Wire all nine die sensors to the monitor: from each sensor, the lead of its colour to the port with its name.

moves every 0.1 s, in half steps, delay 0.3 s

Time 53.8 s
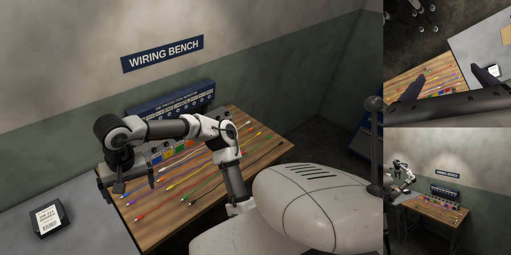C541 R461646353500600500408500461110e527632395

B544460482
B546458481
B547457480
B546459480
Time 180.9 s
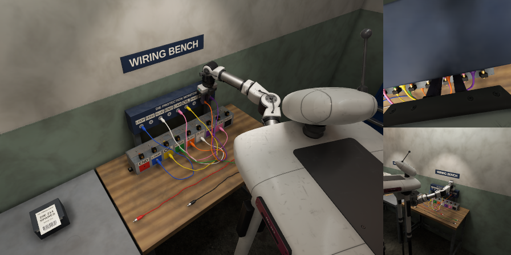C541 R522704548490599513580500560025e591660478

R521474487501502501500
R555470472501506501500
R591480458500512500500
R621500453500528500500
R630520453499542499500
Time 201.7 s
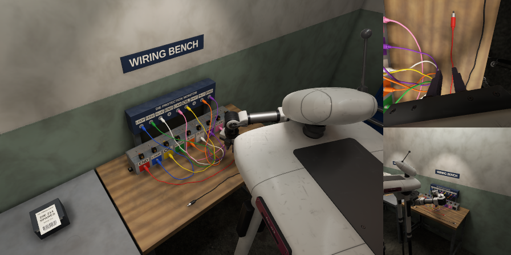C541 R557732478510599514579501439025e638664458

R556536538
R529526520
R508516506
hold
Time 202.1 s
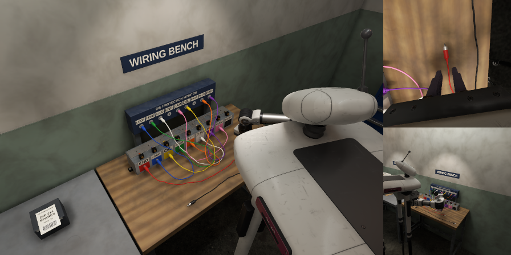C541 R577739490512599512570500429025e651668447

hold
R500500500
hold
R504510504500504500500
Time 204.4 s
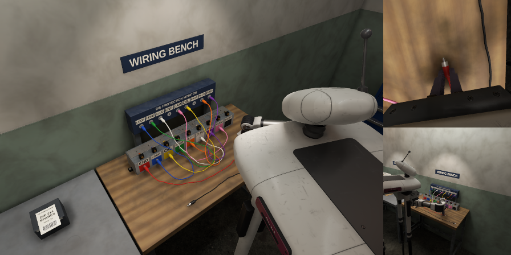C541 R582753495513599511565500424014e652676447

R452416522501470499500
R424434523500458500500
R399446516500446500500
R385450507500440500500
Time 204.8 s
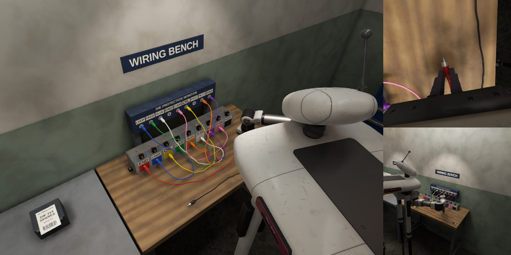C541 R580740496512599512569500427014e651671446

R378450499500438500500
R377450495501440501500
R377452492501440501500
R377452489500438500500
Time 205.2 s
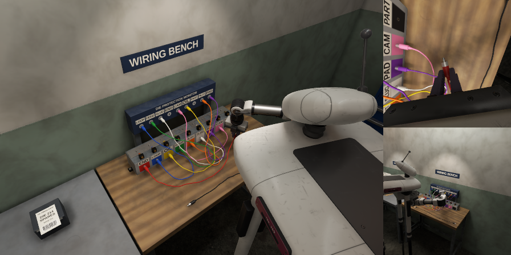C541 R561728499508598515590500456014e640665457

R376452491500438500500
R377454492500440500500e404498543
R377456495500440503500
R375458499500440503500
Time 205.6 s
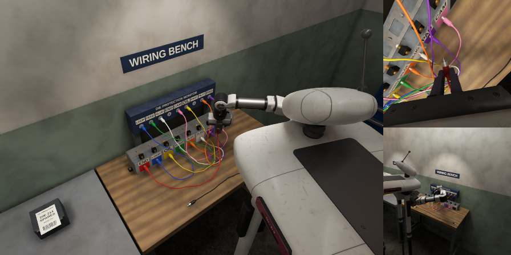C541 R535718498501598517600499499014e623662468

R375460505501446501500
R376464509500456500500
R394476517500474500500
R418488525501490501500
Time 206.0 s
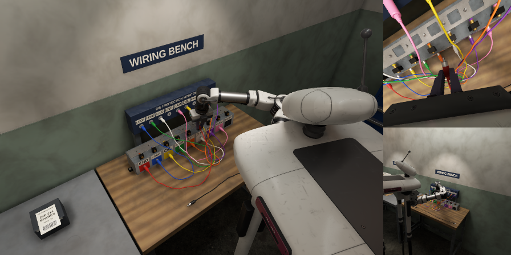C541 R510708497493599515591500541014e602661476

R452496524
R477502516501500501500
R492502510
hold
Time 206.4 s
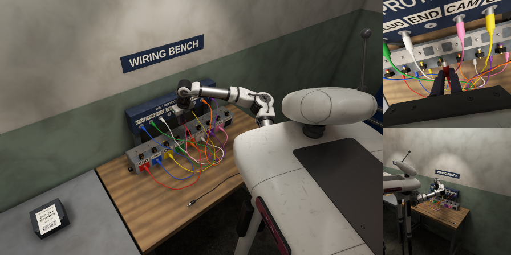C541 R487703500490599514580500560014e581660478

R501500501
hold
R500500503
R489502515
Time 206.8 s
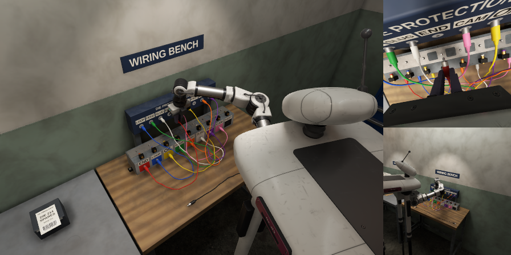C541 R484703502489598514580500560014e578660478

R477502529
R473502533
R476502533
R480500526
R485500522
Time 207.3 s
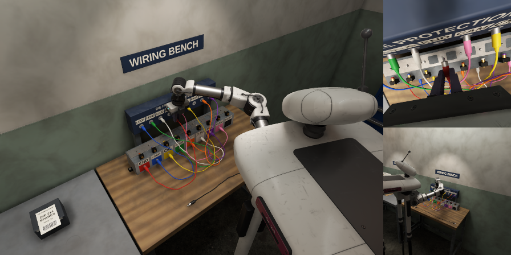C541 R481703506490598514580500560014e575661478

R485500519
R486500521
R485500519
R485500525
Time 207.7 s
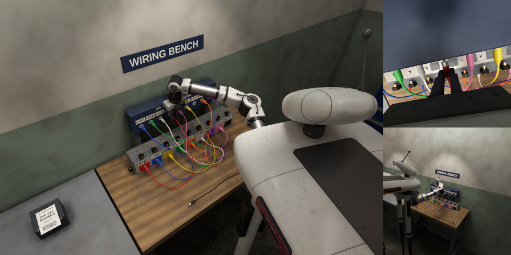C541 R478703511490598514580500560014e569661478

R485500525
hold
R497500511
R503500503
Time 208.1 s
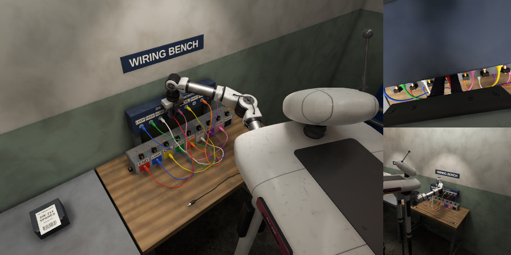C541 R475703513491599512580500560014e565662477

R503500500
hold
hold
R501498501501502501511
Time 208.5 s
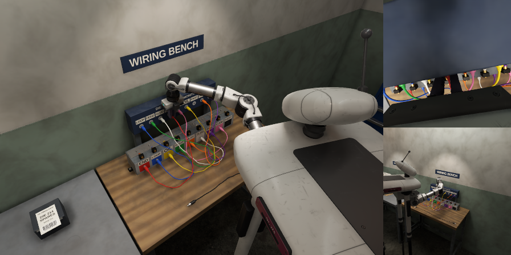C541 R475704513490599513580500560014e565662477

hold
hold
hold
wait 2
R501500499
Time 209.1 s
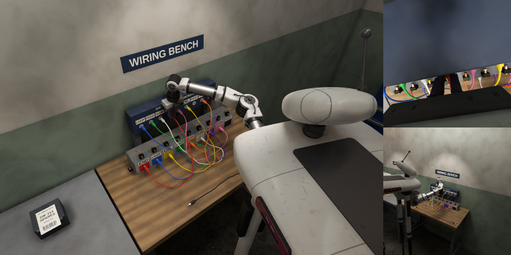C541 R475704513489598514580501559014e566662478

R506488489
R514476471500498500500
R528476432500492500500
R539488397499480499500
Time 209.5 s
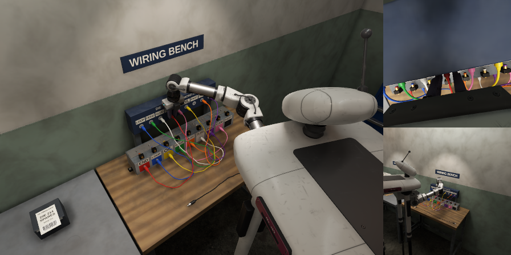C541 R476703514489598514581500559025e567662478

R545508379497462500500
R544526372496444501500e566522508
R544540369494432500500e558538510
R542546371494428500500e546544510
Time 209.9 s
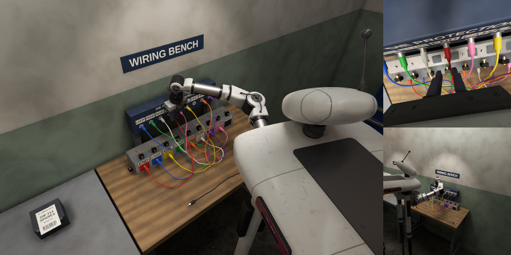C541 R481700501488598514577500564025e575659478

R541548372494428500500e534544507
R539552373496430498500e522544507
R539554373496430498500e511544506
R538556375494428497500e502546509
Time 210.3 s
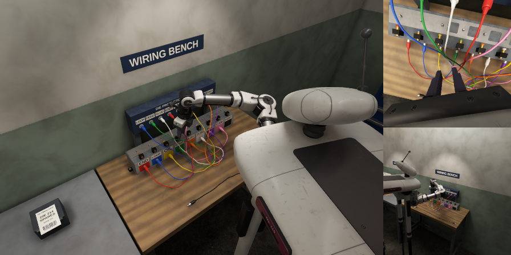C541 R489706475484599505542502591025e587664479

R538560375494428497500e488548508
R536564376494428497500
R536566382496432498500
R533568387497440497500
